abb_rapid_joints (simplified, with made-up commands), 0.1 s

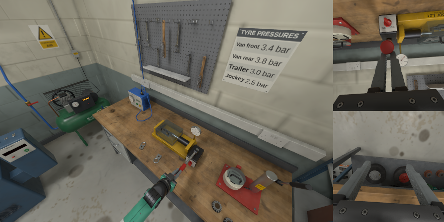R joints -31 40 15 0 -55 31, 338 6 983, 0 0 -100, 0 100 0, 80. L joints -2 15 65 -2 -20 3, 548 188 1120, 87 -1 -50, 1 100 -1, 8. Torso joints 603. Base. Camera 267 54 1850, 59 48 -64, 63 -77 0
T_ROB_R: MoveAbsJ [-31.4,40.0,14.9,0.0,-54.9,31.4], v10, fine, tool0;
T_ROB_R: g_MoveTo 80.0;
T_ROB_L: MoveAbsJ [-1.6,14.9,65.1,-2.2,-20.0,3.0], v10, fine, tool0;
T_ROB_L: g_MoveTo 7.7;
Set_torso [602.5];
Set_base [0.0,0.0,0.0];

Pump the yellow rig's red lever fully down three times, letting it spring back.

T_ROB_L: MoveAbsJ [-1.7,14.3,61.5,-3.0,-18.4,4.0], v300, fine, tool0;
T_ROB_L: g_MoveTo 8.7;
Set_torso [601.7];
Set_base [0.1,-0.2,0.0];
